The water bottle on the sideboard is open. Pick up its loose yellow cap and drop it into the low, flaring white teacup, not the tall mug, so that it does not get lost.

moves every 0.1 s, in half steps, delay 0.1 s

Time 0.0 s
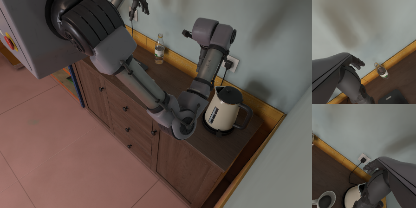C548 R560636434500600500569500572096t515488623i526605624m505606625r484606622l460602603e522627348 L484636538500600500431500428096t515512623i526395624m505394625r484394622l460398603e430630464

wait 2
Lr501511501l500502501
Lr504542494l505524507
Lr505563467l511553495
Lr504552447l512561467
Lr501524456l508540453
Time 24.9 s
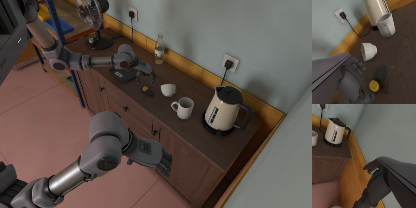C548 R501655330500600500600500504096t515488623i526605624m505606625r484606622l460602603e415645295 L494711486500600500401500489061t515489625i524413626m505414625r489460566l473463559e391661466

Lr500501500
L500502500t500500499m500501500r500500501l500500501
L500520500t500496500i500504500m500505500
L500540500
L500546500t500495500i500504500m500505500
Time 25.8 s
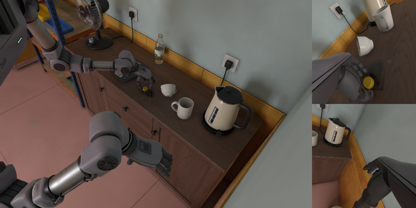C548 R501655330500600500600500504096t515488623i526605624m505606625r484606622l460602603e415645295 L494722486500600500401500489044t515482624i523423626m505424625r489460566l473462560e392661465

L500508500t500496500i499506500m500505500
L500504500t500496500i499506500m500505500
L500504500t500496500i499506500m500505500
Lt500496500i499506500m500505500
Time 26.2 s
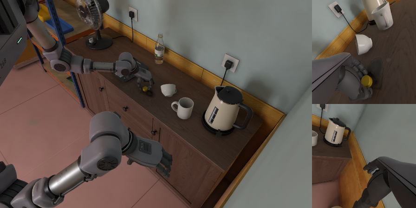C548 R501655330500600500600500504096t515488623i526605624m505606625r484606622l460602603e415645295 L494724486500600500401500489033t515478624i523430626m505430625r489460566l473462560e392661464

Lt500496500i499506500m500505500
Lt500499500m500505500
Lt500497499i500503499m500501499
L498500500t501491498i500505498m500502498r500500499l500500499
L500488504t501484497i499507498m500504498r500500497l500500497
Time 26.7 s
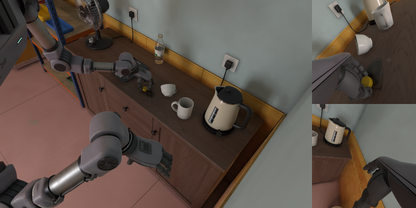C548 R501655330500600500600500504096t515488623i526605624m505606625r484606622l460602603e415645295 L494724486500600500401500489027t515477625i522435626m505436626r489460566l473462560e392661464

L503472512t501483496i499508498m500506498
L510462531r500500497
L518464553t502486496i499510497m500507498r500500497l500500498
L527476574t502490498i499508498m500505499l500500498
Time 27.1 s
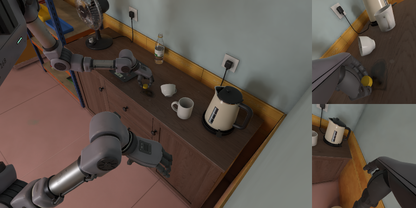C548 R501655330500600500600500504096t515488623i526605624m505606625r484606622l460602603e415645295 L494719489500600500401500489025t514474624i522434626m505435625r489460563l473462557e392660467

L530494586r500500497l500500498
L525514576500500502500r500500497l500500498
L518526557t501488497l500499498
L510530531t501486497i499508498m500505498r500499497l500499498
